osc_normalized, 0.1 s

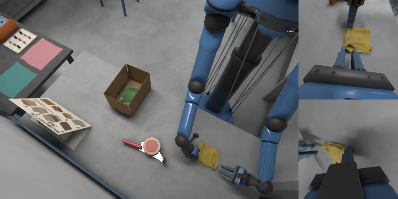R 551 14 18, 0 55 -84, 9 -83 -55, 0. L 546 168 54, -1 -77 -64, -100 0 2, 22. Base. Camera 823 -96 1239, -35 -26 -90, -51 86 -5

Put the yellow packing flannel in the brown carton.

[0.000, 0.000, 0.000, 0.000, 0.000, 0.000, 1.00, -0.008, 0.009, 0.016, 0.024, 0.004, 0.002, 0.54, 0.000, 0.000, 0.000]
